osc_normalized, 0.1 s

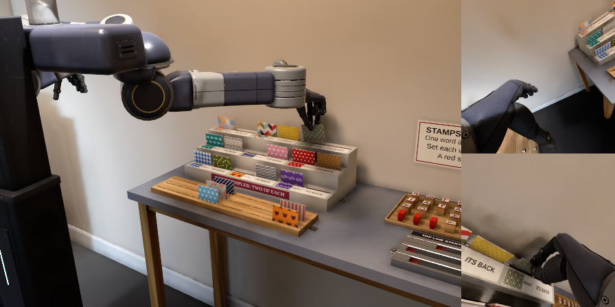R 684 -367 193, 12 -20 -97, 95 -27 17, 0, tips 15 36 125, 24 49 125, 7 51 125, -10 41 61, -22 40 55. L 372 350 320, 0 0 -100, -100 0 0, 96, tips 15 12 123, 21 -106 124, 4 -106 125, -13 -107 122, -28 -104 102. Base. Camera -626 -808 589, 82 47 -33, 48 -88 -5

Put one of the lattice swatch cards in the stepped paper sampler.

[-0.017, 0.002, -0.013, 0.000, 0.000, 0.000, 1.00, 0.000, 0.000, 0.000, 0.000, 0.000, 0.000, 0.000, 0.000, 0.000, 0.000, 0.000, 0.000, 0.000, 0.000, 0.000, 0.000, 0.000, 0.000, 0.000, 0.000, 0.000, -1.00, 0.000, 0.000, 0.000, 0.000, 0.000, 0.000, 0.000, 0.000, 0.000, 0.000, 0.000, 0.000, 0.000, 0.000, 0.000, 0.000, 0.000, 0.000]
